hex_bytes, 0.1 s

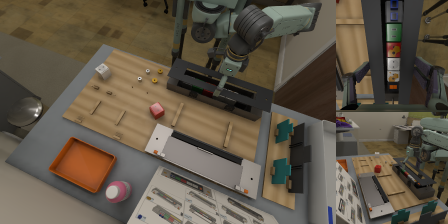R 224 507 370, 0 100 0, 39 1 92, 104. Base. Camera 624, 3 90 42, 100 -4 0

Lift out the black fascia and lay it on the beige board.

7B173A7E080080080026E800800800
